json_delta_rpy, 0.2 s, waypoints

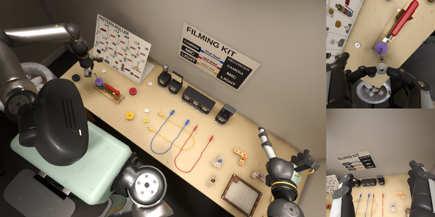R 399 -535 600, 92 9 -39, 2 -98 -20, 126, tips 0 -75 145, 23 74 147, 0 74 147, -23 74 147. L 447 413 189, 0 0 -100, -90 -44 0, 19, tips 0 21 129, 23 -78 145, 0 -16 131, -23 -79 145. Base. Camera 64 -264 1217, 36 17 -92, 52 -86 4

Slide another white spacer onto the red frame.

{"right": {"position": {"x": 0.3, "y": 0.0, "z": -0.1}, "rotation": {"roll": 0.0, "pitch": -0.1, "yaw": 0.0}}, "left": {"position": {"x": 2.0, "y": -3.3, "z": -2.3}, "grip": 0.04, "thumb": {"thumb_x": 0.0, "thumb_y": -5.8, "thumb_z": -2.5}, "index": {"index_x": 0.0, "index_y": -0.7, "index_z": -0.8}, "middle": {"middle_x": 0.0, "middle_y": 8.9, "middle_z": -3.6}, "ring": {"ring_x": 0.0, "ring_y": 0.4, "ring_z": 0.2}}, "base": {"forward": 0.1, "left": -0.7, "turn_left": 0.0}}
